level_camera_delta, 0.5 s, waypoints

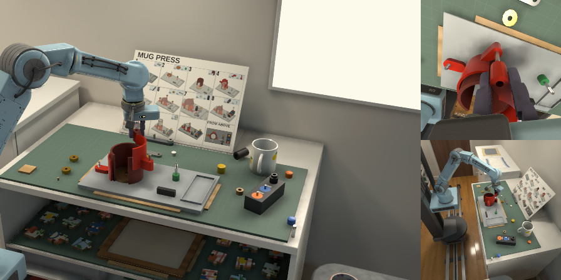R -194 765 1493, -2 100 8, 97 0 25, 21. Base. Camera 1762, 2 46 89, 100 -5 0

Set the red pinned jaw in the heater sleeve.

R500513499500503500479
